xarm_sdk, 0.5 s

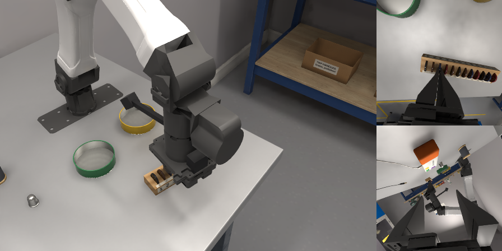R 285 -73 98, -13 94 -33, -94 -1 35, 75. L 359 306 36, -1 1 -100, 11 99 1, 3. Camera 677 36 550, -50 51 -70, 70 71 2
right.set_servo_cartesian([285.1, -73.0, 97.6, 133.3, 61.6, -132.1])
right.set_gripper_position(850)
left.set_servo_cartesian([359.2, 306.4, 36.3, 179.6, -0.6, 173.6])
left.set_gripper_position(34)

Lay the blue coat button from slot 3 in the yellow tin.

right.set_servo_cartesian([285.1, -73.0, 97.6, 133.4, 61.6, -132.1])
left.set_servo_cartesian([341.9, 312.5, 79.5, 182.1, 1.8, 173.7])
left.set_gripper_position(0)
